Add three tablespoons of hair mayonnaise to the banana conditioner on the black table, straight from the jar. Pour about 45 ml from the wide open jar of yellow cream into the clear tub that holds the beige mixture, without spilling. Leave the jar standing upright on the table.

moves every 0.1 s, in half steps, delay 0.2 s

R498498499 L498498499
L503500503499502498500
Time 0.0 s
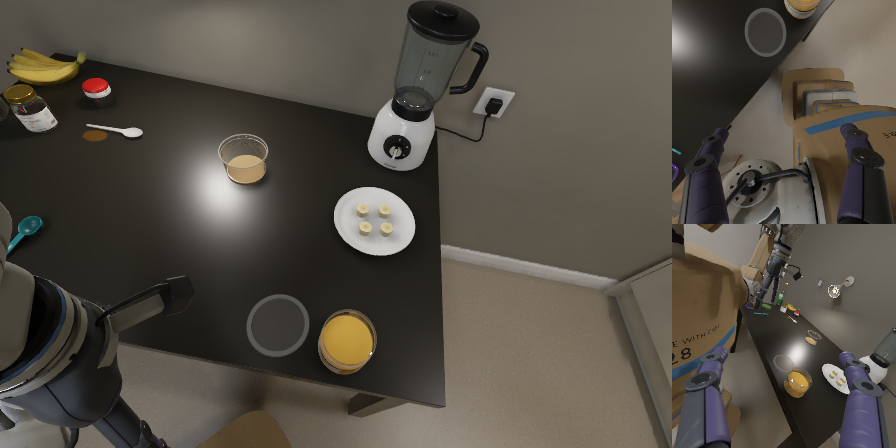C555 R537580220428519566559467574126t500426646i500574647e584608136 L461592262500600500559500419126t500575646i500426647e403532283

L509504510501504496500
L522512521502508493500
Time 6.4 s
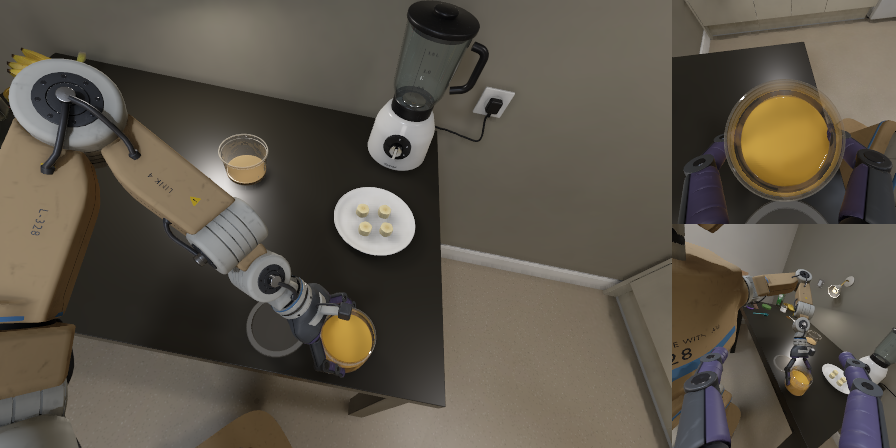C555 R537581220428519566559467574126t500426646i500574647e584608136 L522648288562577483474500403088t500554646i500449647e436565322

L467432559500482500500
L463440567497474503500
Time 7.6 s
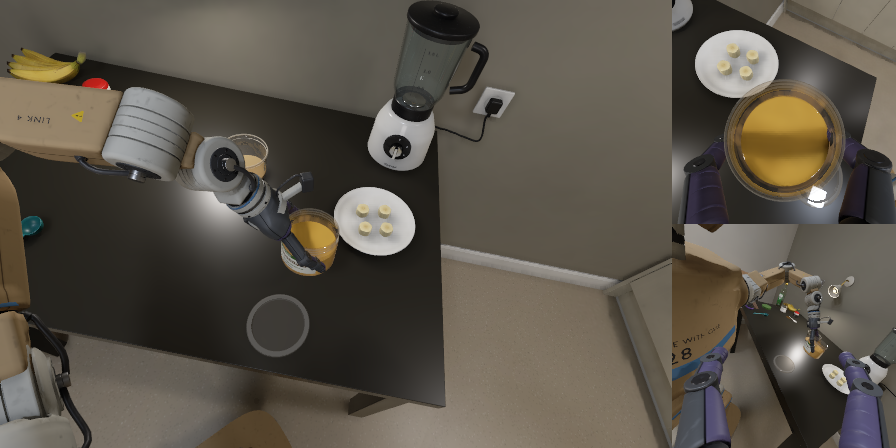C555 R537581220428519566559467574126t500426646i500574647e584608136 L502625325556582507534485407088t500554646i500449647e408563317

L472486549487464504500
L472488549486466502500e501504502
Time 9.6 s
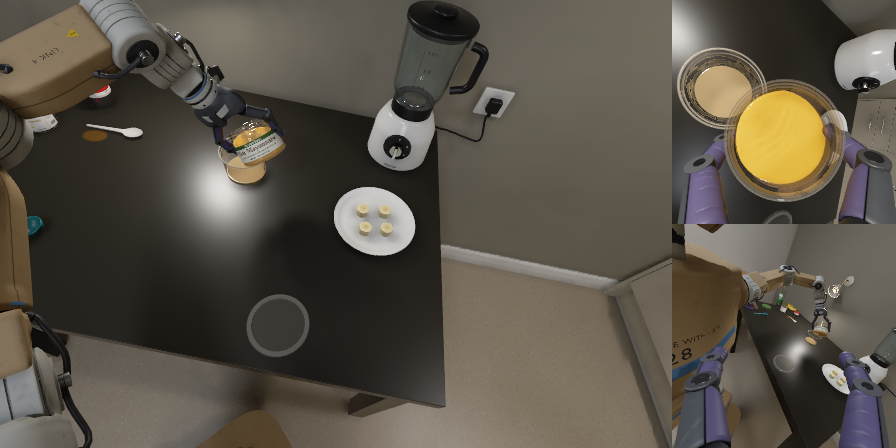C555 R537581220428519566559467574126t500426646i500574647e584609136 L471622383550583523584447510088t500554646i500449647e407567318

L498494499502498499500
hold
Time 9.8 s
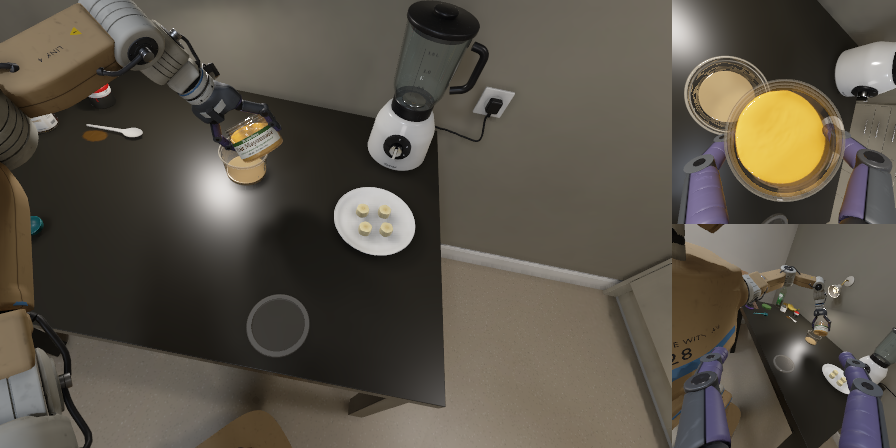C555 R537581220428519566559467574126t500426646i500574647e584609136 L470622386551583524583446512088t500554646i500449647e408567319

L499494496
hold
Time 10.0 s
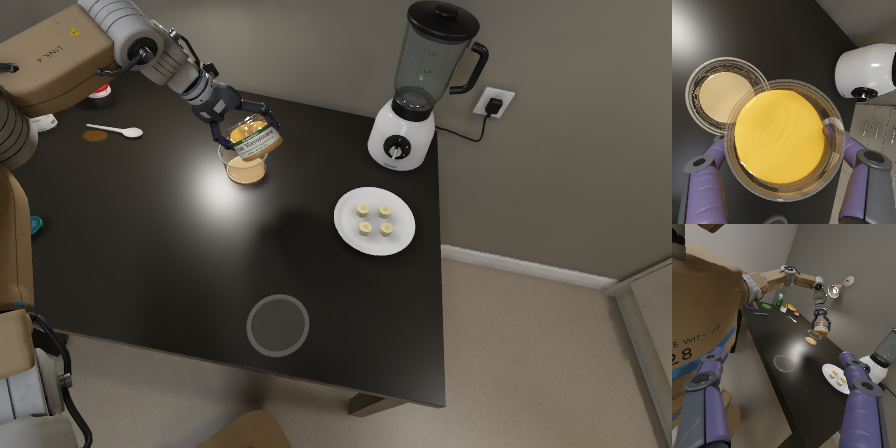C555 R537581220428519566559467574126t500426646i500574647e584609136 L470622386551583524583446512088t500554646i500449647e408567319

hold
hold
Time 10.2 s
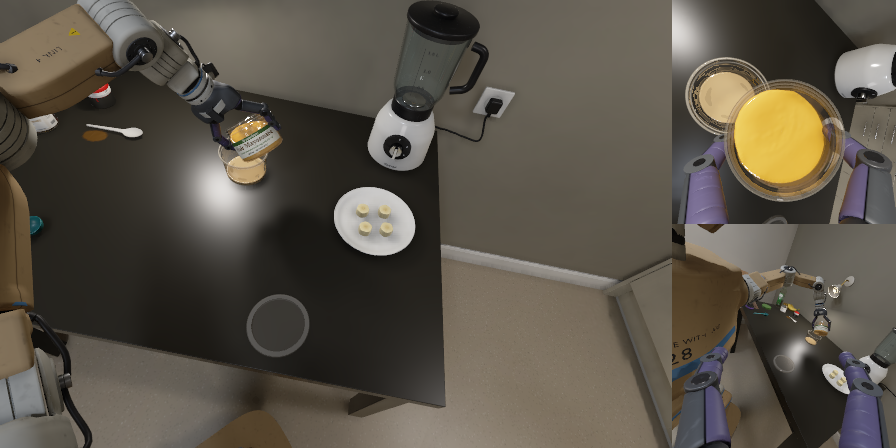C555 R537581220428519566559467574126t500426646i500574647e584609136 L469622386551583525583446512088t500554646i500449647e408567319

L500492494
hold
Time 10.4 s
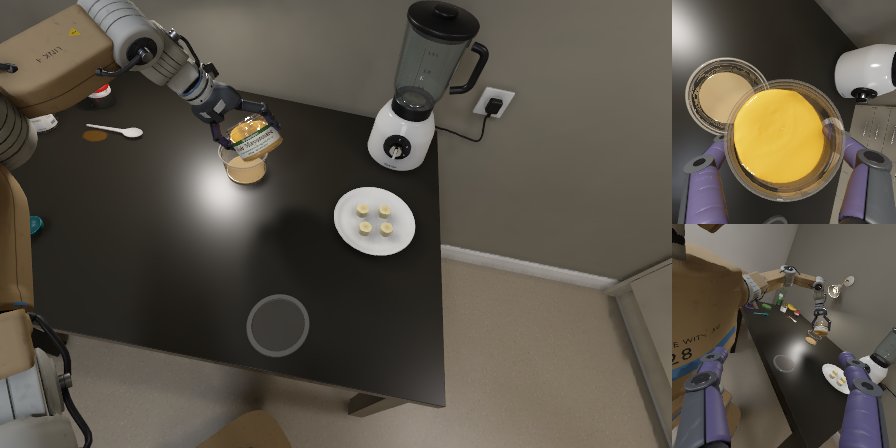C555 R537581220428519566559467574126t500426646i500574647e584609136 L470622386551583525583446512088t500554646i500449647e408567319

hold
hold
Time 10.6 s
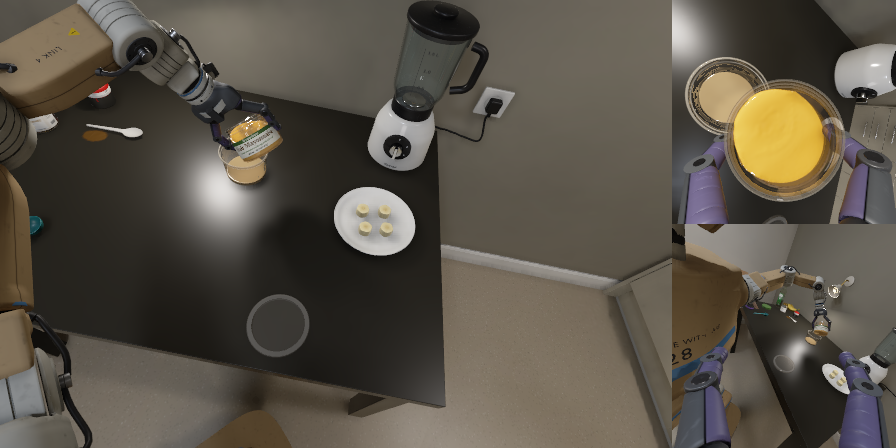C555 R537581220428519566559467574126t500426646i500574647e584609136 L470622386550583525583446512088t500554646i500449647e408567319

hold
L500494500493490491500
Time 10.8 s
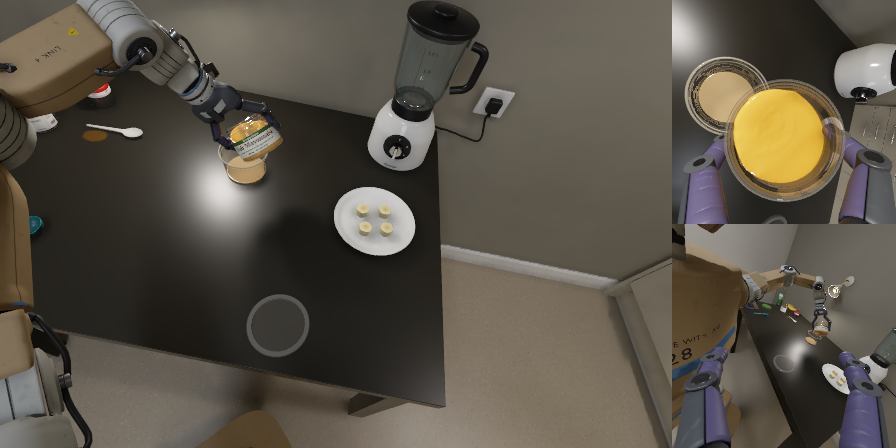C555 R537581220428519566559467574126t500426646i500574647e584609136 L470622386550583525583446512088t500554646i500449647e408567319

L504494505487480483500
L503496512481470470500
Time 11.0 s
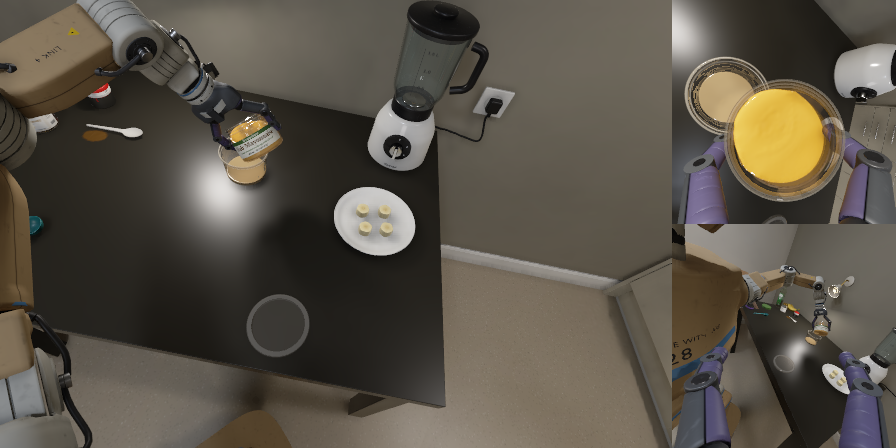C555 R537581220428519566559467574126t500426646i500574647e584609136 L470622386551583525583445513088t500554646i500449647e408567319

L502498516478464460500
L497502518476466453500
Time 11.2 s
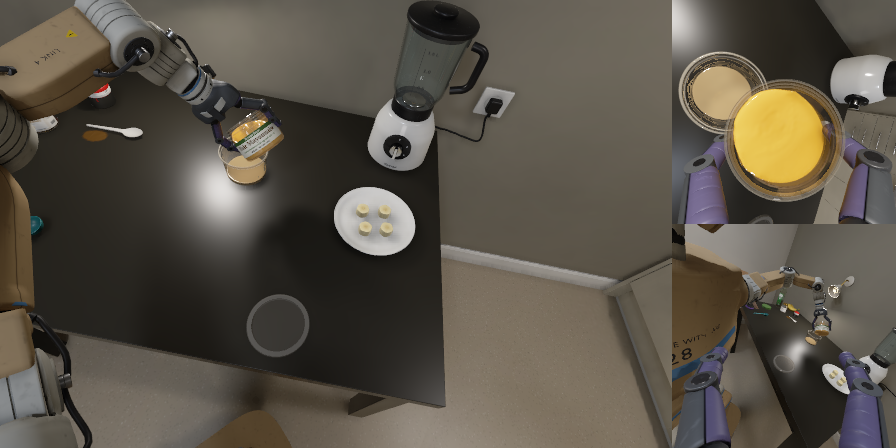C555 R537581220428519566559467574126t500426646i500574647e584609136 L471622387555580525576440524088t500554646i500449647e407569319

L492504515478470450500
L490504509484478457500
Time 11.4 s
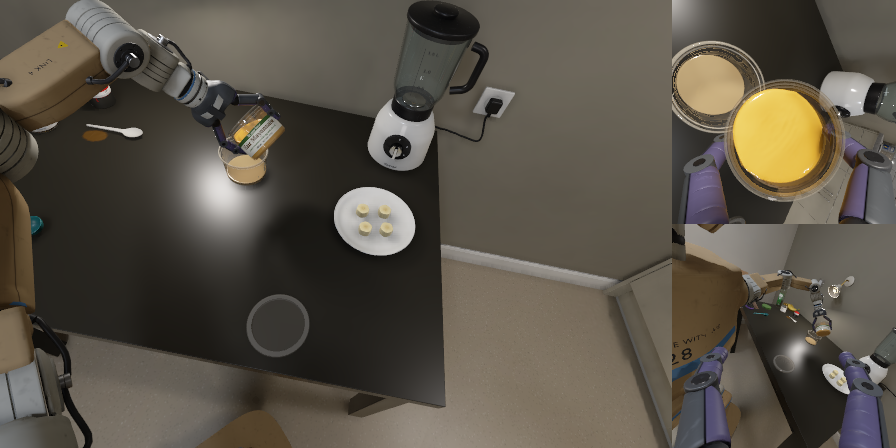C555 R537581220428519566559467574126t500426646i500574647e584609136 L471622389564573526562432539088t500553646i500449647e404574319

L491500505489486468500
L494498500495494481500
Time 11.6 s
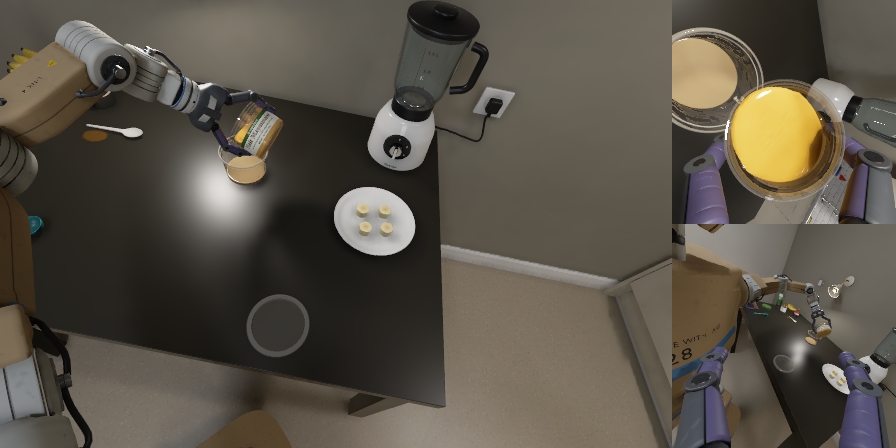C555 R537580220428519566559467574126t500426646i500574647e584609136 L470623391573562528544426550088t500553646i500449647e399581319

L497496497
hold
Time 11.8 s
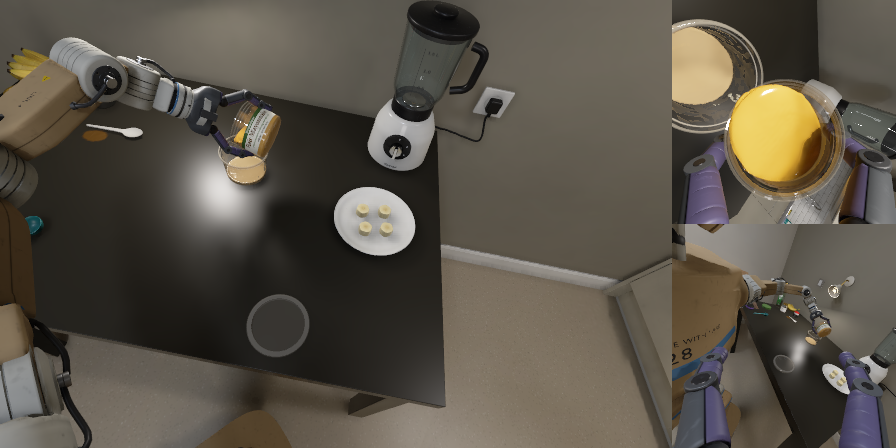C555 R537580220428519566559467574126t500426646i500574647e584609136 L470623392578555529534423554088t500553646i500449647e396587318

hold
hold
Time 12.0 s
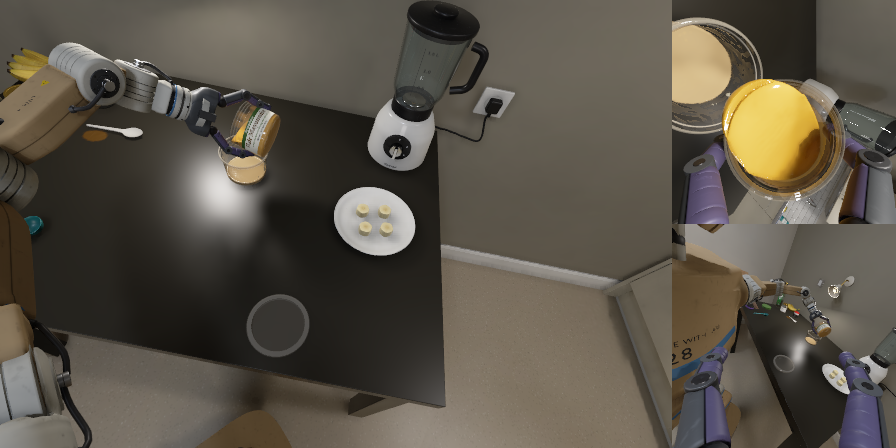C555 R537581220428519566559467574126t500426646i500574647e584609136 L470623392579554529533423554088t500553646i500449647e395589318

hold
hold
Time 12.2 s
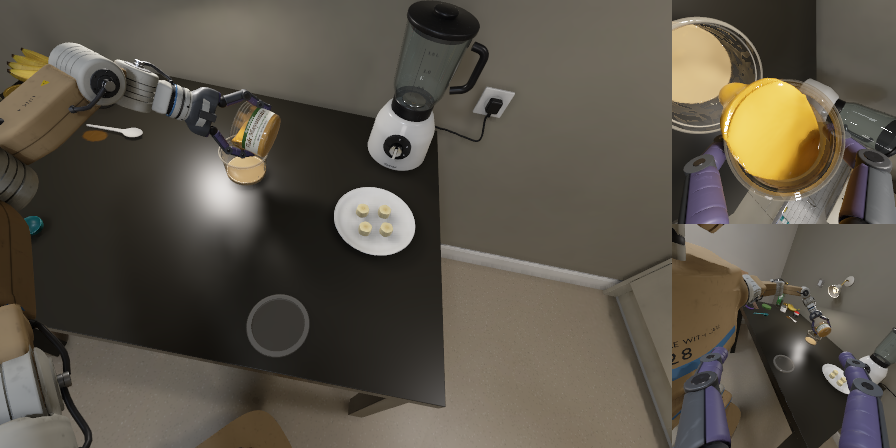C555 R537581220428519566559467574126t500426646i500574647e584609136 L470623392579554529533423554088t500553646i500449647e395589318

hold
hold
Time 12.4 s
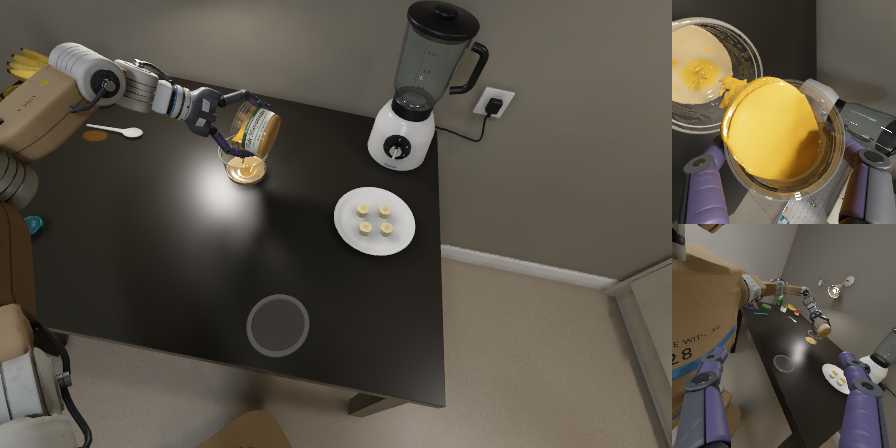C555 R537581220428519566559467574126t500426646i500574647e584609136 L470623392579554529533423554088t500553646i500449647e395589318

hold
hold
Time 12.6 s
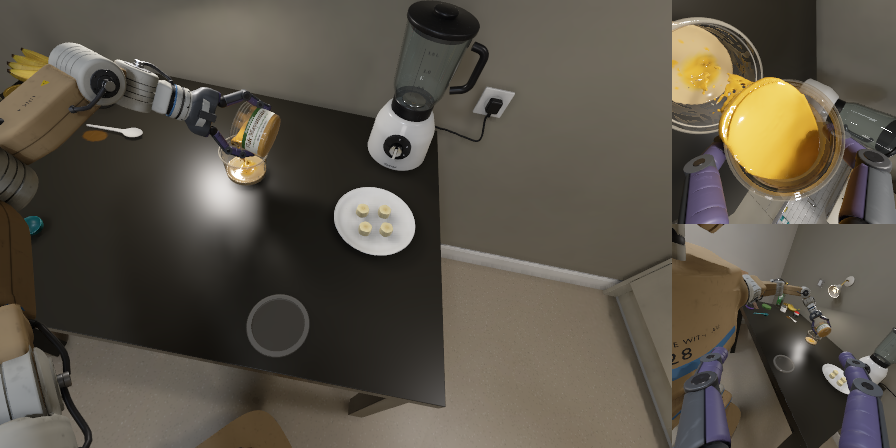C555 R537581220428519566559467574126t500426646i500574647e584609136 L470623392579554529533423554088t500553646i500449647e395589318

hold
L506486484517520539500
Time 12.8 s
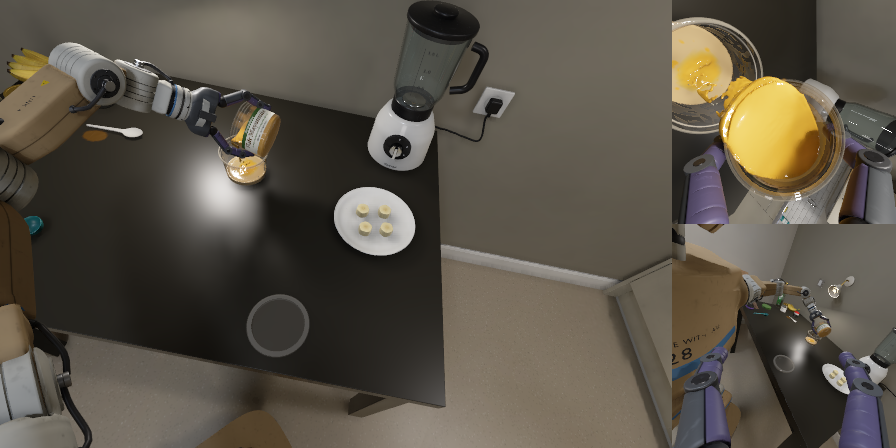C555 R537581220428519566559467574126t500426646i500574647e584609136 L470623392579554529533423554088t500553646i500449647e395589318

L513480473534542576500
L509480466546558581500e581388508
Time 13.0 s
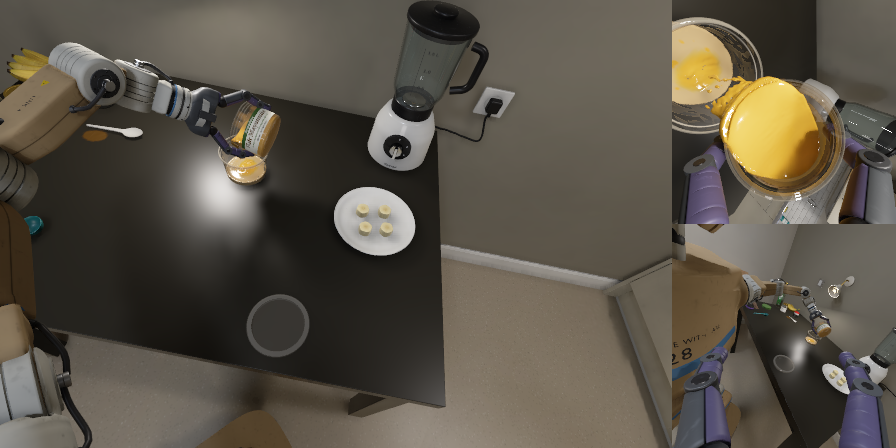C555 R537581220428519566559467574126t500426646i500574647e584609136 L469624392577557528536423553088t500553646i500449647e395589318

R501498496 L495490466549568571500
L480498472541564551500
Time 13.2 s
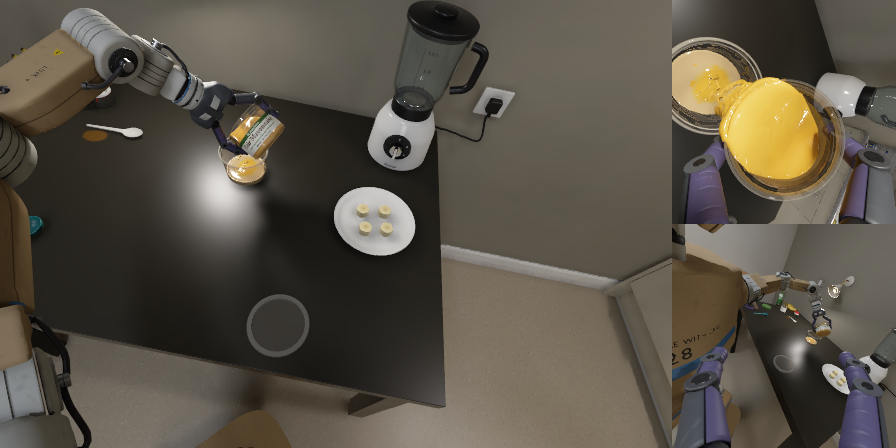C555 R537581220428519566559467574126t500426646i500574647e584609136 L471622389562575525568434532088t500553646i500449647e402576319

L478498481533554534500
L486498487519532517500
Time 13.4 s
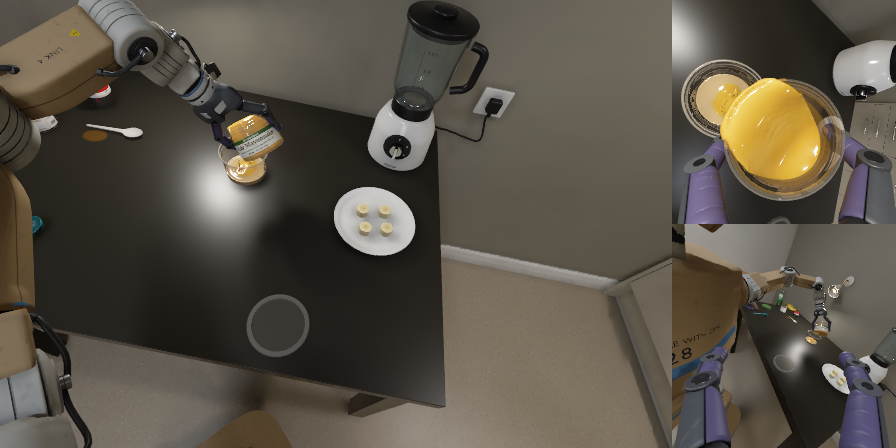C555 R538581220428519566559467574126t500426646i500574647e584608136 L470622386549584525586449502088t500553646i500449647e408568319

hold
L499496496501502502500
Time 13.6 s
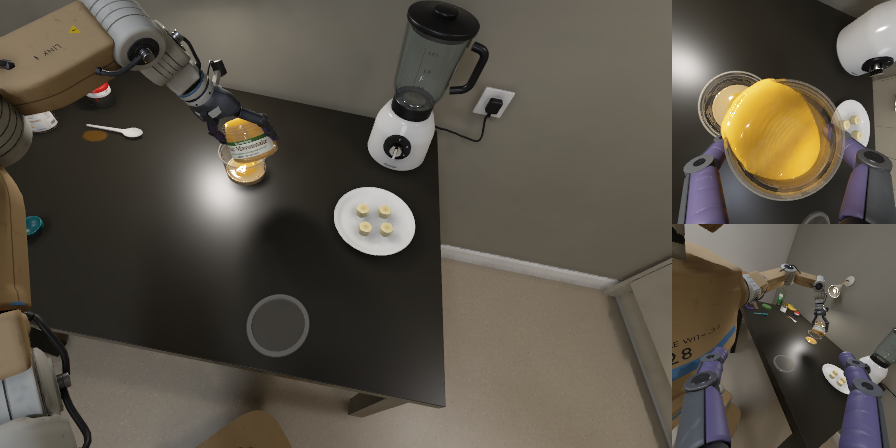C555 R537580220428519566559467574126t500426646i500574647e584608136 L467623384544586525589459481088t500553646i500449647e408565318

hold
L499494496
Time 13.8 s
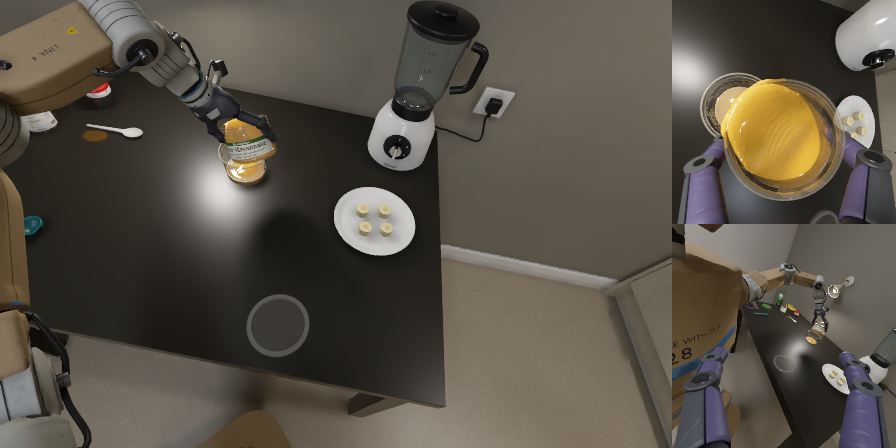C555 R537580220428519566559467574126t500426646i500574647e584608136 L467623384544586525589460479088t500553646i500449647e408565318

hold
hold
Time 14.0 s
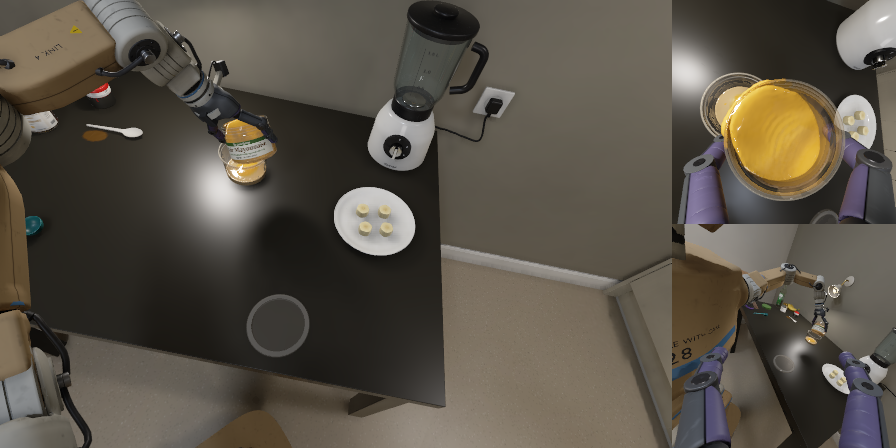C555 R537580220428519566559467574126t500426646i500574647e584608136 L467623384544586525590461479088t500553646i500449647e408565318

hold
hold
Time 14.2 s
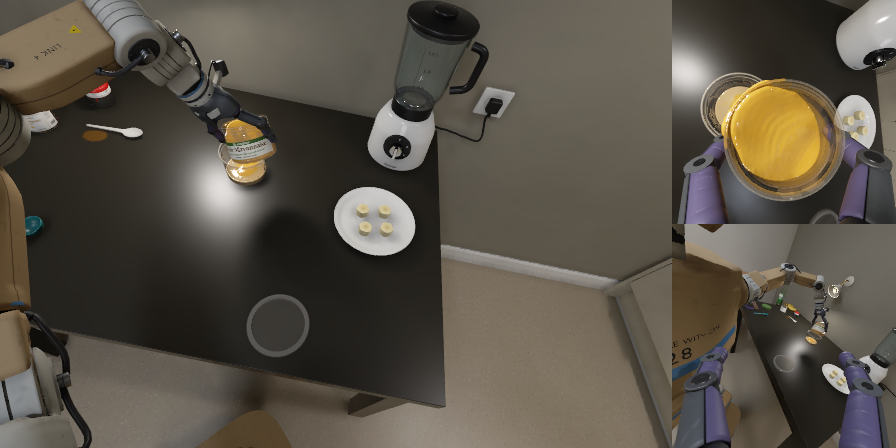C555 R537580220428519566559467574126t500426646i500574647e584608136 L467623384544586525590461479088t500553646i500449647e408565318

hold
hold
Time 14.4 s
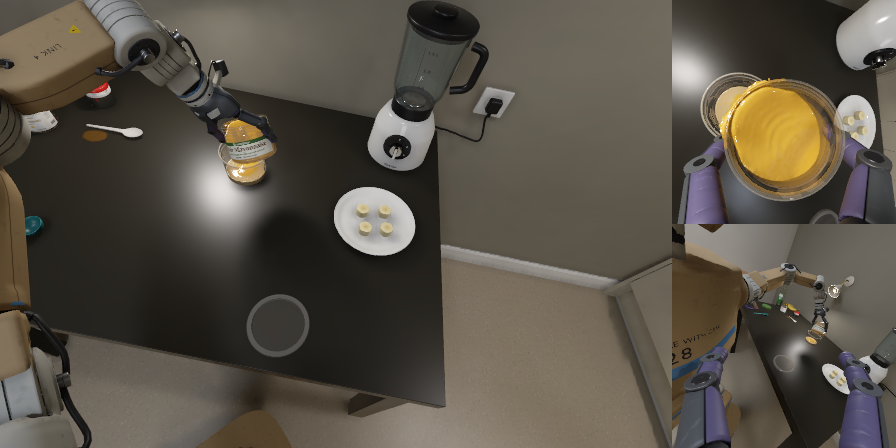C555 R537580220428519566559467574126t500426646i500574647e584608136 L467623384544586525590461479088t500553646i500449647e408565318

hold
hold
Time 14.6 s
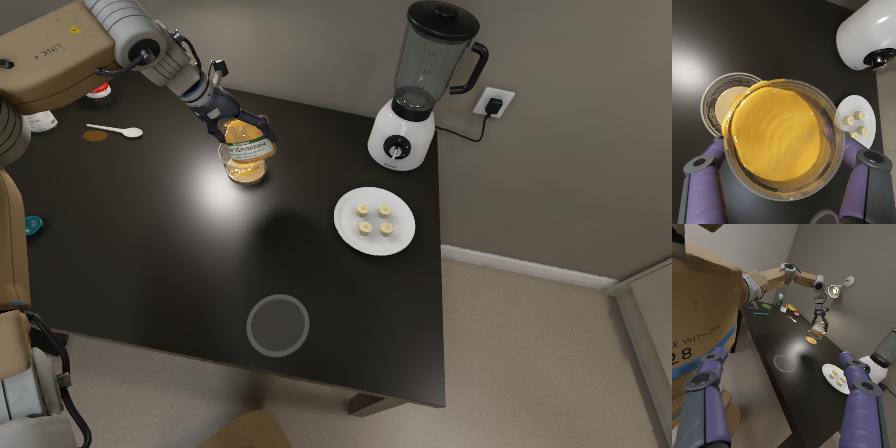C555 R537580220428519566559467574126t500426646i500574647e584608136 L467623384544586525590461479088t500553646i500449647e408565318

hold
hold
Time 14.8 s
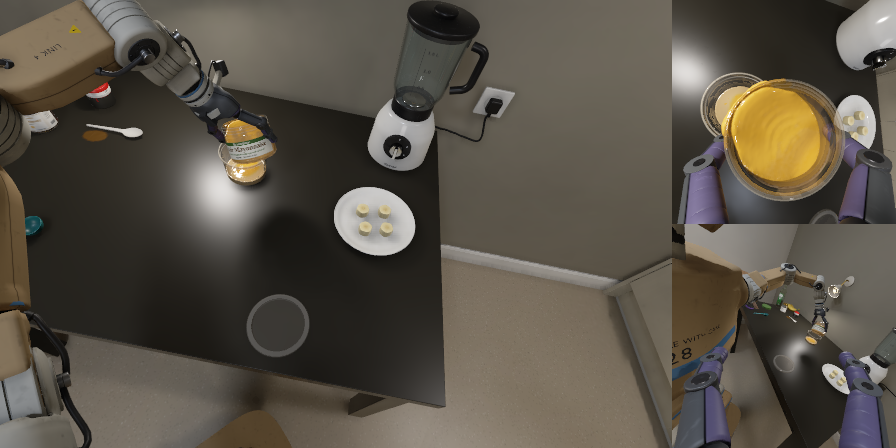C555 R537580220428519566559467574126t500426646i500574647e584608136 L467623384544586525590461479088t500553646i500449647e408565318

L506494484502504501500
L515492467505508503500
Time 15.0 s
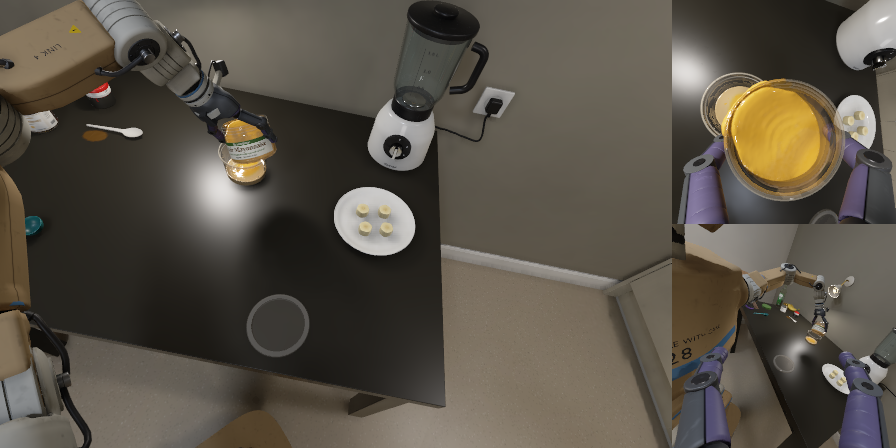C555 R537580220428519566559467574126t500426646i500574647e584608136 L467623384544586525590461479088t500553646i500449647e408565318

L527490442509516504500
L538488423512524505500
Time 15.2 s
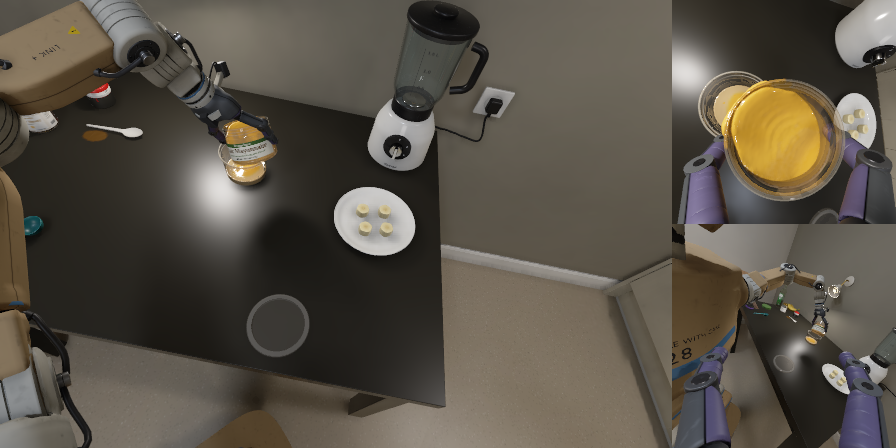C555 R537580220428519566559467574126t500426646i500574647e584608136 L468623382544586525589462477088t500553646i500449647e408565318

L544490413514530506500
L545492415514532506500
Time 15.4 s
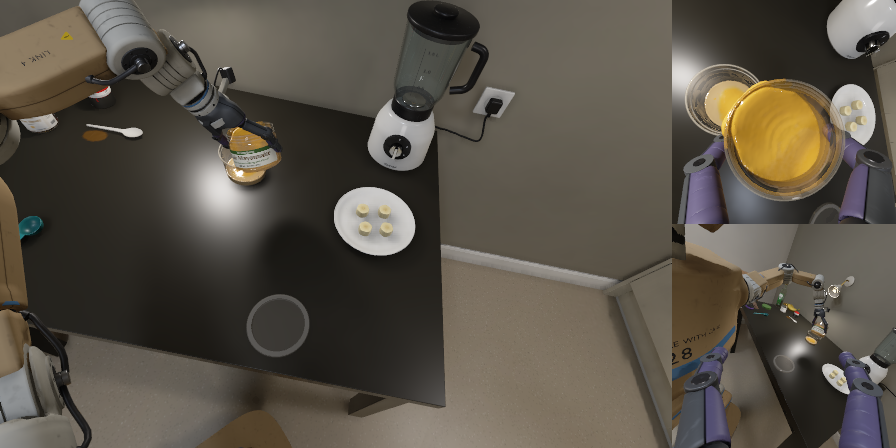C555 R537580220428519566559467574126t500426646i500574647e584608136 L472622376544586526588464470088t500553646i500449647e405565317

L542494420514534504500e498502499
L539494425511534503500e500502500
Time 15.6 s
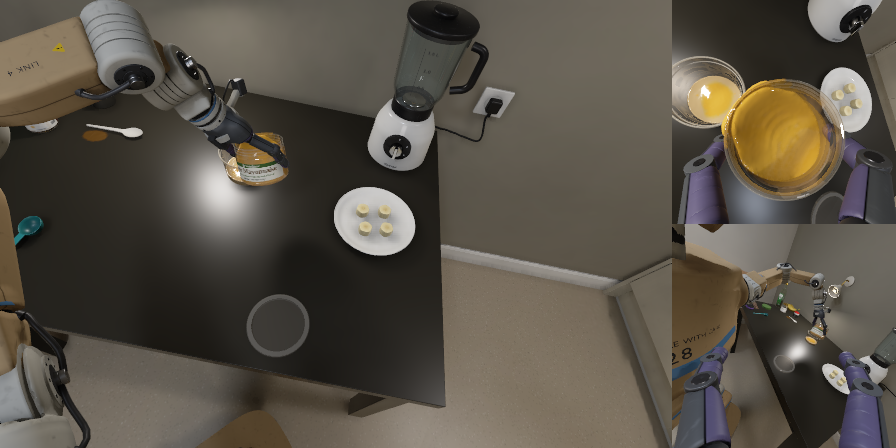C555 R537580220428519566559467574126t500426646i500574647e584608136 L477622367544586526585469458088t500553646i500449647e403566316

L536498428511534503500
L534498430513534503500
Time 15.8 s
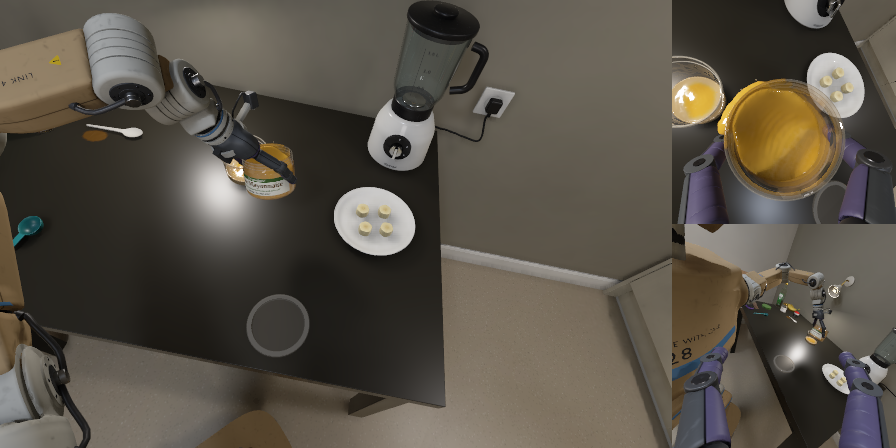C555 R537581220428519566559467574126t500426646i500574647e584608136 L482622359546585525580473446088t500553646i500449647e402566316

L533498433513536501500
L533500434510536499500
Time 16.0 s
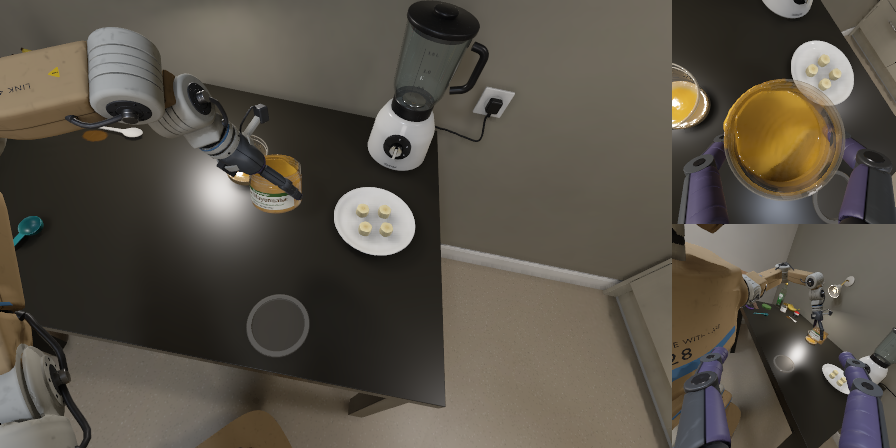C555 R537580220428519566559467574126t500426646i500574647e584608136 L486622352548585523573477436088t500554646i500449647e402566316

L533502434510534499500
L532504435510534499500
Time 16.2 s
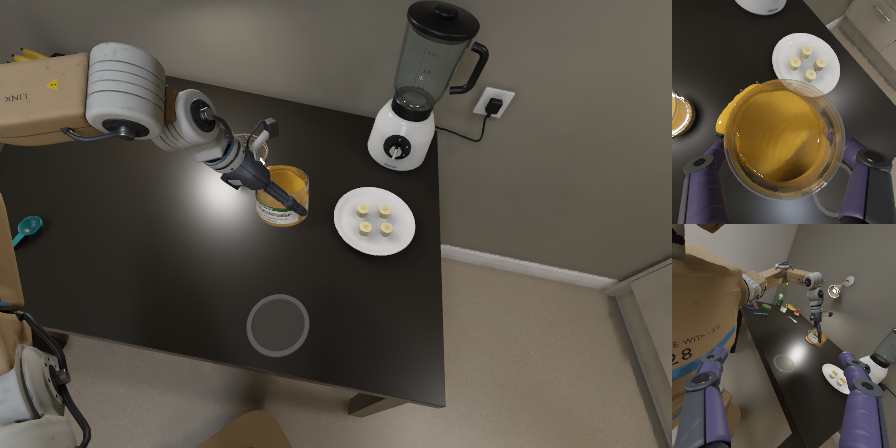C555 R537580220428519566559467574126t500426646i500574647e584608136 L489622345550584521564480426088t500554646i500449647e402565315

L532504435512536499500
L532504437512536497500
